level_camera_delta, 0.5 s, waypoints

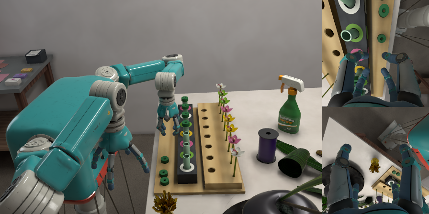R -151 559 715, 0 100 0, 20 0 98, 126, tips 0 -73 123, 72 0 123, 0 72 123, -72 0 123. L -21 727 1147, 0 100 0, -74 0 -68, 43, tips 0 29 123, 28 0 123, 0 -28 123, -28 0 123. Base. Camera 869, -4 47 88, 100 7 0

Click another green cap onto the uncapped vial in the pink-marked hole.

R500499500 L475580467500500500499t500500500i500500500m500499500r500500500 B500500500
